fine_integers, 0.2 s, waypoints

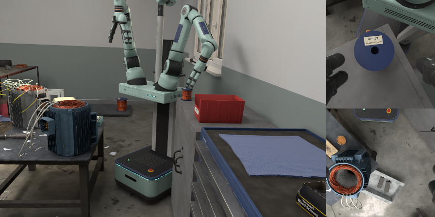R 446 63 1292, 0 0 -100, 0 100 0, 152, tips 0 -92 177, 15 90 178, -15 90 178. L 98 433 1026, -4 -43 -90, -92 -33 20, 108, tips 0 66 177, 15 -64 178, -15 -64 178. Camera 1641 1476 1326, -74 -62 -26, -65 76 4
44564,6340,129150,-6,-31415,1,15230,0,-9175,17672,1517,9012,17823,-1517,9012,17823,9845,43263,102587,22654,-15326,3013,10761,0,6573,17688,1517,-6437,17815,-1517,-6438,17815

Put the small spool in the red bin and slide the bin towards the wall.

44566,6327,129159,-6,-31416,0,15230,0,-9174,17672,1517,9011,17824,-1517,9011,17824,10261,42771,101206,22615,-15382,3063,9763,0,5813,17688,1517,-5887,17815,-1517,-5888,17815
